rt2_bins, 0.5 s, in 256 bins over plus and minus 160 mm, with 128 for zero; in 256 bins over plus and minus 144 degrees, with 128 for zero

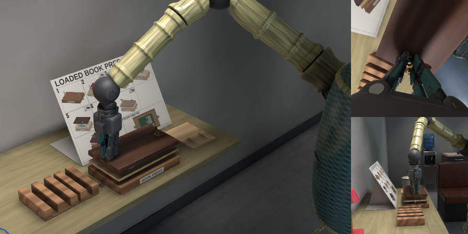R 835 -212 124, 0 0 -100, -86 51 0, 15. Camera 629 1368 1139, -1 -87 -49, -100 -1 3

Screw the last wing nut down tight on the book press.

0 128 128 128 128 128 75 254
